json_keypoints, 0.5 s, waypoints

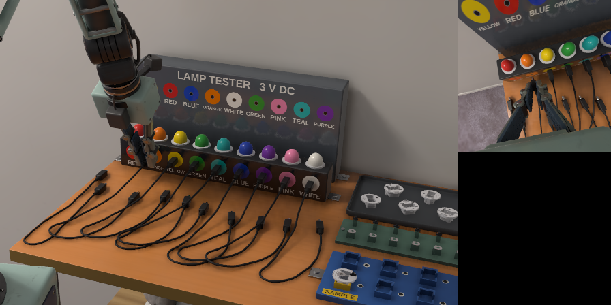R 691 -73 51, 42 -10 -90, -24 -97 0, 11. Camera -472 -319 610, 90 7 -42, 9 -100 2
{"arm": {"points": [641.0, -60.4, 159.3, 695.2, -57.9, 51.1, 687.8, -87.8, 51.2]}}

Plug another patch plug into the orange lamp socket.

{"arm": {"points": [657.5, -64.7, 160.0, 709.5, -67.7, 51.4, 704.7, -87.2, 51.5]}}
